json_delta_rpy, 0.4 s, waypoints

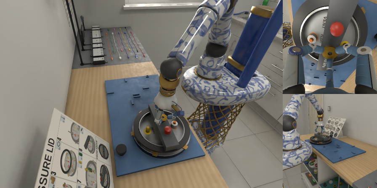R 456 278 110, 0 1 -100, 96 -27 0, 33, tips 0 -25 132, 21 12 132, -21 11 132. Base. Camera 675 701 639, -20 -74 -64, -97 25 3

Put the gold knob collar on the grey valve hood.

{"arm": {"position": {"x": 0.2, "y": -0.8, "z": -6.7}, "rotation": {"roll": 0.0, "pitch": 0.0, "yaw": 0.1}, "grip": 0.12, "thumb": {"thumb_x": 0.0, "thumb_y": 7.2, "thumb_z": -3.9}, "index": {"index_x": -8.0, "index_y": -6.0, "index_z": -4.0}, "middle": {"middle_x": 9.7, "middle_y": -5.2, "middle_z": -5.4}}}
